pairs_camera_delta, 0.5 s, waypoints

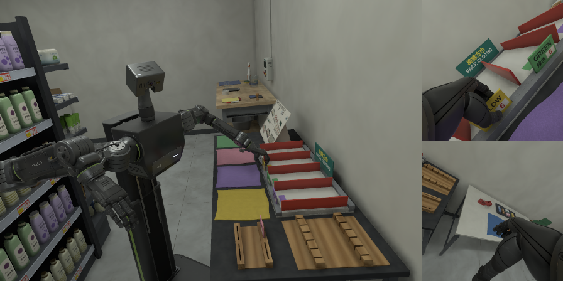R -231 195 676, 10 93 37, 85 12 -52, 81, tips 13 -10 103, 18 89 104, 3 90 105, -11 90 102, -24 88 86. L 309 141 1563, 27 93 25, -93 18 32, 15, tips 13 -26 104, 17 -53 106, 3 -53 105, -10 -54 102, -23 -55 92. Base. Camera 782, -10 -93 -37

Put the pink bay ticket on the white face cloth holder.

L: position x=-22 y=-41 z=-41 rotation rx=-0.1 ry=-0.1 rz=+0.2 grip=+1 thumb thumb_x=+0 thumb_y=+0 thumb_z=+0 index index_x=+0 index_y=-1 index_z=+0 middle middle_x=+0 middle_y=+0 middle_z=+0 ring ring_x=+0 ring_y=+0 ring_z=+0 little little_x=+0 little_y=+0 little_z=+0
